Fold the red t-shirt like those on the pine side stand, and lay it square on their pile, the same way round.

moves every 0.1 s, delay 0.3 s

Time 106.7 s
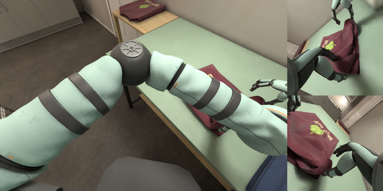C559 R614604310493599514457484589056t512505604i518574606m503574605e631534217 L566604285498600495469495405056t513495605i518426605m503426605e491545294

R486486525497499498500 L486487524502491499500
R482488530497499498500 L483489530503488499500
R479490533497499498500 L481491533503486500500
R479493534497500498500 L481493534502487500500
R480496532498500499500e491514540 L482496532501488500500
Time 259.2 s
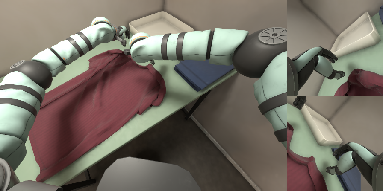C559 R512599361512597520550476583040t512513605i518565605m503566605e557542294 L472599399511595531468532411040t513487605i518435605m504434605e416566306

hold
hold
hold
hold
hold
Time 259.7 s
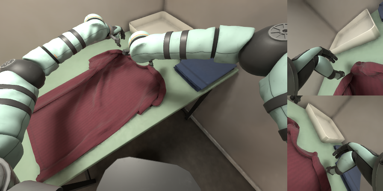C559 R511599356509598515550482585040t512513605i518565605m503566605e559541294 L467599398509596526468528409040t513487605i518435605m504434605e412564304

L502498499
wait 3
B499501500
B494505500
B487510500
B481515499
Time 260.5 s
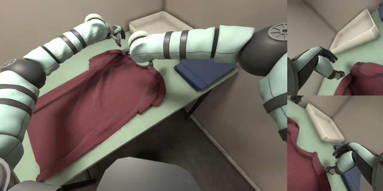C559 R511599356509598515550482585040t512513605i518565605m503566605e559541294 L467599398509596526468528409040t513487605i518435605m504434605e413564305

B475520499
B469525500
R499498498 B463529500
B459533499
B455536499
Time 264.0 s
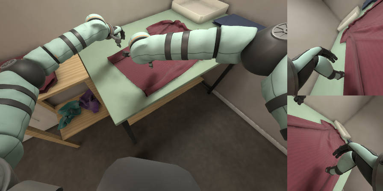C559 R510599355508599515547483587042t512512605i518567605m503567605e560540294 L466599397508596525472527408043t513488605i518433605m504433605e412564304

R497500485498490500500 L495499492497488500500
R496500484498490501500 L495499491497487501500
R495500484498489501500 L495499491497486501500
R496500484498488500500 L494499491497486500500
R496500483498488500500 L494500491497486500500
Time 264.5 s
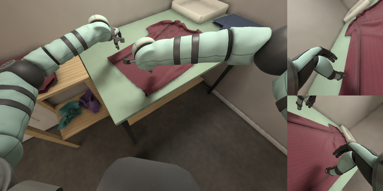C559 R508600348505599514530486594045t512511605i518568605m503568605e566540293 L463600394502597522493522403045t513490605i518432605m504432605e412564304

R496500483498489501500 L494500491497486500500
R496500484498489501500 L494499491497487500500
R496500485498489500500 L494499492497487500500
R496500485498490500500 L495499492497487499500
R496500486498490500500 L495500492497488499500
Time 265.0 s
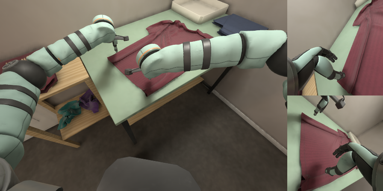C559 R505601339501599511509489599045t512511605i518568605m503568605e573541293 L459601389497599516519517403045t513490605i518432605m504432605e413565305

R496499487498491500500 L495500492498489499500
R497499488498492500500 L495499493498490500500e505497503
R498500489498493500500 L496499494498491500500
R499500491499494500500 L497498495499493499500
R499499494 L499498497499496500500
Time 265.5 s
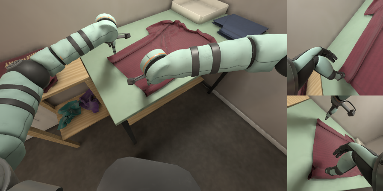C559 R502601332499600507490493599045t512511605i518568605m503568605e577542292 L456601385496599510542511410045t513490605i518432605m504432605e415565305

R500498497500499500500
R500498499 L501498498500500500500
hold
hold
R502502498499496500500 L500501498500499500500
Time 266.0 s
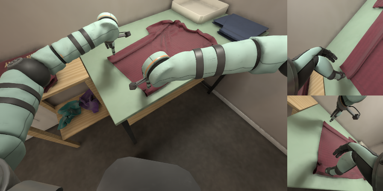C559 R501602328499600506481494598045t512511605i518568605m503568605e578542291 L454602384495600507552509415045t513490605i518432605m504432605e416564306

R503506497498492500500 L500504497499497499500
R504508496498491500500 L500507496499497499500
R504509496498490499500 L500508495499497500500
R504510496498490499500 L500509495499497500500
R503511496498491500500 L500510495499497499500
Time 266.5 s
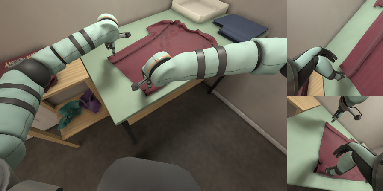C559 R501603328499600504475496597045t512511605i518568605m503568605e580543291 L454603383496600507553508416045t513490605i518432605m504432605e416565306

R503512497499493500500 L500510496499497499500
R502513498499495499500 L500510497
R501512498499497500500e500507500 L500511498500499500500
R501512498500499500500 L500511499
R501511499 L501510499
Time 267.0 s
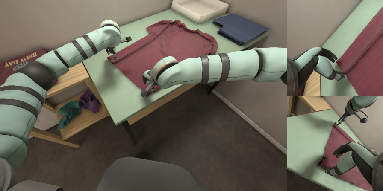C559 R503610326500600500459499591045t512511605i518568605m503568605e584549290 L454609381497600504558505419045t513490605i518432605m504432605e417568305

R500510499 L501508498
R500509498 L500507498
R500507499 L500505499
R500503499 L500502499
hold
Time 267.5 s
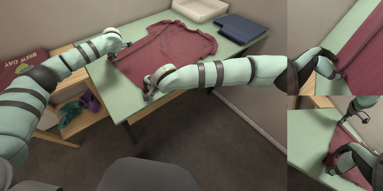C559 R503617326500600500456500590045t512511605i518568605m503568605e584553290 L454616381497600504559505419045t513490605i518432605m504432605e417571305

hold
hold
Rt500506500i500495500m500495500 Lt500494500i500505500m500505500
hold
Ri500495500m500495500 Li500505500m500505500
Rt500505500i500495500m500495500 Lt500495500i500505500m500505500
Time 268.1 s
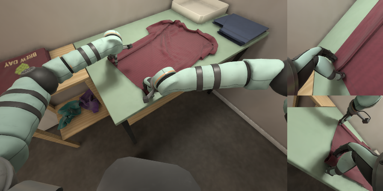C559 R503619326500600500456500590045t512511605i518568605m503568605e584555290 L454618381497600504559505419045t513489605i518432605m504432605e418572305

Rt500505500i500495500m500495500 Lt500496500i500505500m500505500
Ri500495500m500495500 Lt500496500i500505500m500505500
Rt500505500i500495500m500495500 Lt500495500i500505500m500505500
Rt500505500i500495500m500495500 Lt500495500i500505500m500505500
Rt500505500i500495500m500495500 Lt500495500i500505500m500505500
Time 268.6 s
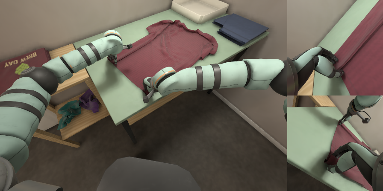C559 R503619326500600500456500590028t512519605i518560605m503560605e584555290 L454618381497600504559505419029t513482605i517440605m504440605e417572305

Rt500505500i500495500m500495500 Lt500495500i500505500m500505500
Rt500505500i500495500m500495500 Lt500495500i500505500m500505500
Rt500506500i500495500m500495500 Lt500495500i500505500m500505500
Rt500506500i500494500m500495500 Lt500494500i500505500m500505500
Rt500506500i500494500m500495500 Lt500494500i500505500m500505500
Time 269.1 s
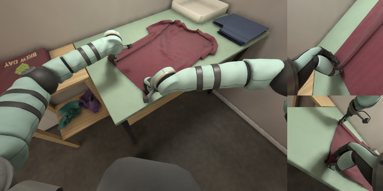C559 R503619326500600500456500590015t513525605i518553605m503553605e584554290 L454618381497600504559505419015t513475605i517448605m504448605e417572305

Rt500507500i500494500m500494500 Lt500494500i500505500m500505500
Rt500508499i500493499m500494499 Lt500494500i500506500m500505500
Rt501509499i500492498m500493499 Lt499494499i500506499m500506499
Rt501505499i500492498m500497499 Lt499492499i500507498m500506499
Rt501512497i499493498m500495498 Li500503499m500501499
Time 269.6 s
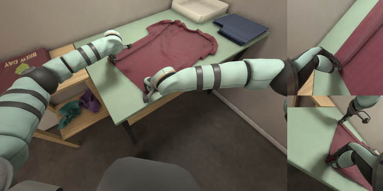C559 R503619326500600500456500590004t512531606i518547606m503548607e584554290 L454618381497600504559505419000t513467605i518455606m504455606e418572305

Rt503525490i498485494m501491495 Lt501482494i499511496m500504497
Rt504536483i497478489m501487493 Lt503469487i497520491m501510495
Rt505540480i495477487m501485492 Lt504462480i496525487m501514493
Rt505539480i493478488
R501499499i496477487
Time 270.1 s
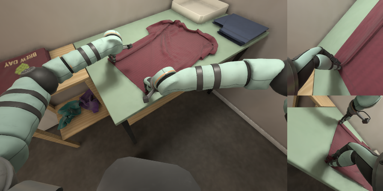C559 R503619326500600500456500590000t513532606i522543606m503546606e584554290 L454618381497600504559505419000t513465606i519456606m503457605e418572305

Ri496476487
hold
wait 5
R500495499501500501500 L500494499501501500500
R500490499502501501500 L499489499
R501487500502502501500 L499486500501502501500
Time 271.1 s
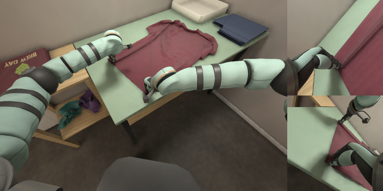C559 R503619326500600500456500590000t512533606i519544606m506547607e584554290 L454618381497600504559505419000t510462605i518462604m503458606e417572305

R501485500502503501500 L500484501501503501500
R501483500503503501500 L500482501502503501500
R501483500503503501500 L499482502502503502500m501514492
R502484500502503501500 L498482503502502502500
R502484500502503501500 L497483504502502501500
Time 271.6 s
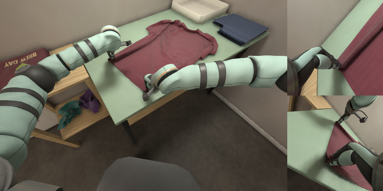C559 R503614327498600503459496591000t512534606i519544606m506547607e585552289 L453612382496600506556507417000t510461605i518462604m503458606e416570305

R501485500503503501500 L497484505502503501500
R501486500502503501500 L496485506502503501500
R501488500502503501500 L496487505502502501500
R501491500 L497490504502501501500
R501494500501501500500 L499494502
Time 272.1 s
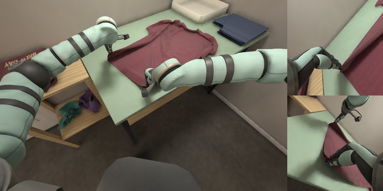C559 R504606327497600508465491593000t512534606i519544606m506547607e586548289 L452603385494599510551512415000t510461605i518462604m503458606e415566305

hold
hold
L500498498
hold
R501495498500501500500 L498495501501502501500
R501490498501503500500 L496490504502503502500
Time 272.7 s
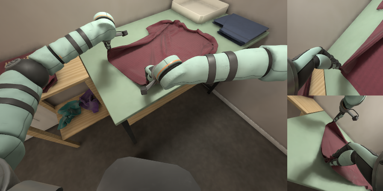C559 R504603328496599510467489594000t512534606i519544606m506547607e586546289 L450600387493599512550514414000t510461605i518462604m503458606e415564305

R500486499502504500500e497490500 L494487506503504502500e498492500
R500484499502504501500e497489500 L493486507503505501500
R500482498502504501500 L491484508504505502500
R500482498503504501500 L491484508504506502500
R501480498503505501500 L492482508504506502500
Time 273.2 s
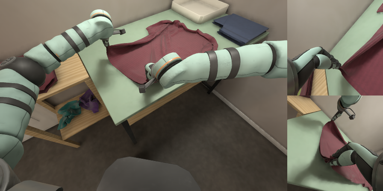C559 R504599328497599512471488595000t512534606i519544606m506547607e585544289 L448597390492598516545518412000t510461605i518463604m503458606e413563305

R501479498503505500500 L492480508505506502500
R500478498504505500500 L492479507506506502500
R500477498505505501500 L492478505506507502500
R500476497505505501500 L494477504507507502500
R500474497505506501500 L495476503507507502500
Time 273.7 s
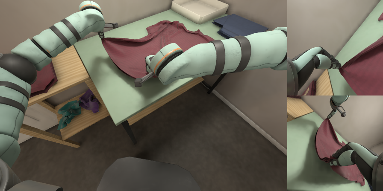C559 R504589328497598518480482596000t512534606i519544606m506547607e584537289 L443588396491597524534526410000t510461605i518463604m503458606e410559304

R500473498506506501500 L495475501507507502500
R500473498507506500500 L496474500508507502500
R500472497508506500500 L496473500509508502500
R499472496509506501500 L496471500510508502500e489492493
R499471495510506501500 L496470499511508502500e489490493
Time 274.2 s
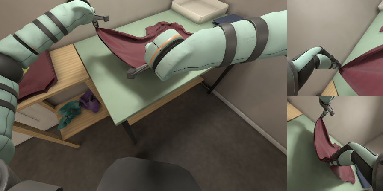C559 R504575328497596528491472595000t511534606i519544606m506547607e582529288 L439575399491592538521539410000t510461605i518463603m503457607e404555302

R499470495510506500500 L496469499511508501500
R498469496511506499500 L496469499510507501500
R498470496511505499500 L496469498510507501500
R499470496511505500500 L497469498511507500500
R499469496510505500500 L498469498510506500500
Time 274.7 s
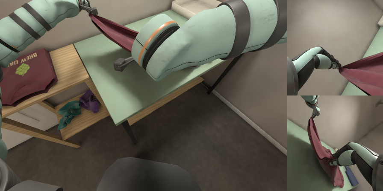C559 R503560327501589545501455589000t511534606i519544606m506547607e577518286 L437560400495583556507556418000t510461605i518464603m503458606e397550297

R499470496509504499500 L498469497509506500500
R499470496509504499500 L498469497509505500500
R499470497509504499500 L499469497509504500500
R499470497508503499500 L499470497509504499500
R500470496508503499500 L499470498509505499500
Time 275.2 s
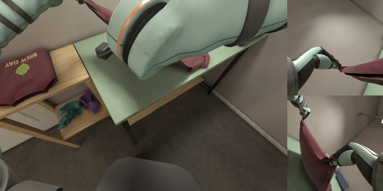C559 R502543326507579561508439579000t511534606i519544606m506547607e571507282 L435543400502571570497570429000t510461604i518464603m503458607e393547294

R500471497508503499500 L499470498508504499500
R499471497508503499500 L499471497508503499500e499492498
R499472496507503499500 L499472497508504500500e499492498
R500473496507503499500 L499472497507504500500
R500473497507502498500 L499472497507503499500
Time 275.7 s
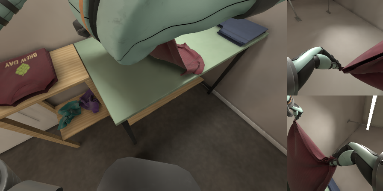C559 R502527326512569572511427568000t511534606i519544606m506547607e567498276 L435527400509559580494581441000t510461605i518464603m503457607e391544292

R500474497506502498500 L500473497507502499500
R500475497506502499500 L500475498506502499500
R500476498506502499500 L500476498506502499500
R500477497506501499500 L500476497506502499500
R500478497505501499500 L500477497505502499500
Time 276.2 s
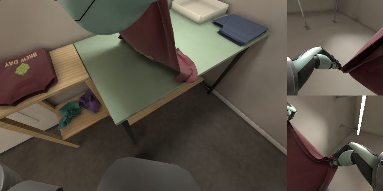C559 R501512325517559579512419558000t511534606i519544606m506547607e565493272 L434512399514548587492588453000t510461605i518464603m503457607e391540291

R500479497504501499500 L500478497505502499500
R500480497504501500500 L500480498505501499500
R501481497504501499500 L501481498504501499500
R501483498504500499500 L501483498503501499500
R501485498504500499500 L501485498503500500500
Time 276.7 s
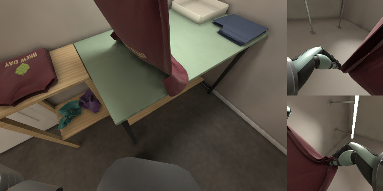C559 R500500325520552583512414550000t511534606i519544606m506547607e563490269 L433500399518539590492592462000t510461605i518464603m503457607e392537292

R501490498 L501489498503500500500
hold
hold
hold
R501497497 L501496497
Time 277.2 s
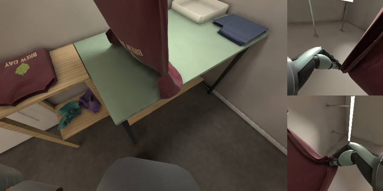C559 R500493325521547586511412546000t511534606i519544606m506547607e563488268 L433493399519534592493594467000t510461605i518464603m503458607e394535293

R501492496e499496500 L501491496e503495501
R501487496e499490498 L501485496e504491500
R501482495e499486498 L501480495e506487500
R501479495e499484498 L501477496e507484500
R501475497501500500500e499483498 L501474497e509480500
R501474499e499484499 L502473498e509478500
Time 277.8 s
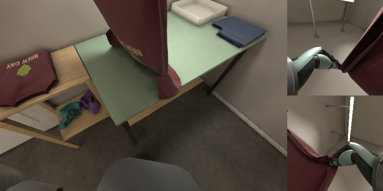C558 R500493326521547586511412545000t511534606i519544606m506547607e563489268 L433493400519534592493594467000t510461605i518464603m503458607e395536294

R501477499e499484499 L501477499e508478499
R502478499e500484499 L501478499e507479499
R502478499e500485499 L501478499e507479499
R501480498e499486500 L502480498e506480499
R501481498e499486500 L502481498e506481499
